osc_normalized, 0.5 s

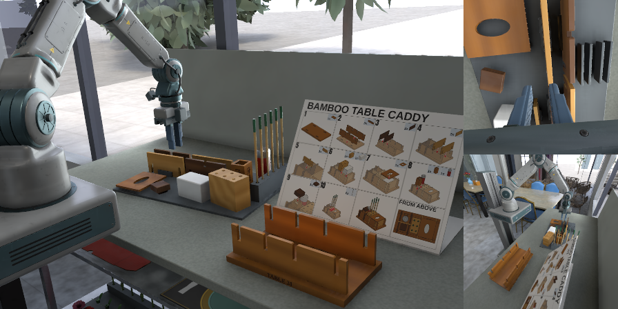R 582 162 926, 0 0 -100, 99 13 0, 21. Base. Camera -325 -913 1345, 69 65 -32, 66 -75 -7

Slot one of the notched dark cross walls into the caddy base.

[0.208, 0.496, -0.059, -0.005, 0.005, 0.019, 0.61, 0.000, 0.000, 0.000]
